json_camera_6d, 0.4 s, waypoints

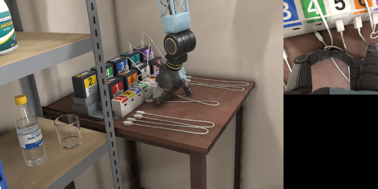R 90 22 1199, -13 70 70, 74 -40 54, 0, tips 0 -11 158, 30 117 163, 0 7 161, -30 119 162. Base. Camera 484, -9 -92 -37
{"arm": {"position": [0.090, 0.022, 1.199], "rotation": [-0.660, -0.589, 0.466, 0.739, -0.398, 0.544], "gripper": 0.000, "thumb": [0.000, -0.011, 0.158], "index": [0.030, 0.117, 0.163], "middle": [0.000, 0.007, 0.161], "ring": [-0.030, 0.119, 0.162]}, "base": [0.000, 0.000, 0.000]}

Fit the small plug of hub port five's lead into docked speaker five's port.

{"arm": {"position": [0.094, 0.019, 1.193], "rotation": [-0.671, -0.584, 0.457, 0.733, -0.429, 0.528], "gripper": 0.001, "thumb": [0.000, -0.002, 0.153], "index": [0.030, 0.121, 0.161], "middle": [0.000, -0.009, 0.151], "ring": [-0.030, 0.122, 0.159]}, "base": [0.000, 0.000, 0.000]}
